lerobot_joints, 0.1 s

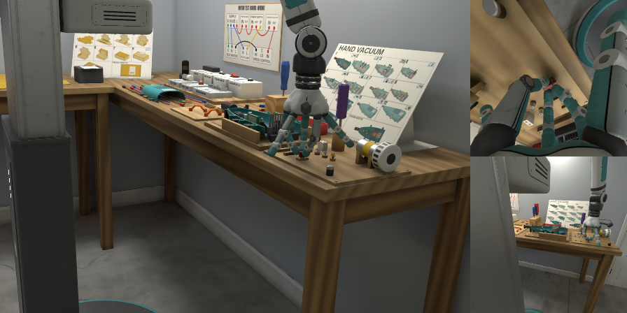R joints 37 56 101 0 24 -126, 469 -311 884, 0 0 -100, 2 100 0, 10, tips 0 -12 147, 111 -36 131, 8 11 147, -8 11 147, -113 -36 129. Torso joints 856. Base. Camera -221 -1229 1179, 46 84 -27, 88 -47 4
{"j1.pos": 37.3, "j2.pos": 55.5, "j3.pos": 100.7, "j4.pos": -0.1, "j5.pos": 23.6, "j6.pos": -126.2, "grip.pos": 6, "thumb_x.pos": 0.0, "thumb_y.pos": -12.1, "thumb_z.pos": 147.0, "index_x.pos": 110.7, "index_y.pos": -36.0, "index_z.pos": 131.2, "middle_x.pos": 7.8, "middle_y.pos": 11.0, "middle_z.pos": 146.7, "ring_x.pos": -8.0, "ring_y.pos": 10.5, "ring_z.pos": 147.0, "little_x.pos": -112.9, "little_y.pos": -36.5, "little_z.pos": 129.2, "t1.pos": 855.7, "forward.pos": 0.0, "left.pos": 0.0, "turn_left.pos": 0.0}

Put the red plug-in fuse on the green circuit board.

{"j1.pos": 37.3, "j2.pos": 55.5, "j3.pos": 100.7, "j4.pos": -0.1, "j5.pos": 23.6, "j6.pos": -126.2, "grip.pos": 0, "thumb_x.pos": 0.0, "thumb_y.pos": -6.2, "thumb_z.pos": 147.0, "index_x.pos": 112.9, "index_y.pos": -36.8, "index_z.pos": 129.5, "middle_x.pos": 4.8, "middle_y.pos": 7.1, "middle_z.pos": 146.8, "ring_x.pos": -4.1, "ring_y.pos": 5.6, "ring_z.pos": 147.0, "little_x.pos": -112.3, "little_y.pos": -36.5, "little_z.pos": 129.0, "t1.pos": 855.7, "forward.pos": -0.1, "left.pos": -0.1, "turn_left.pos": 0.0}
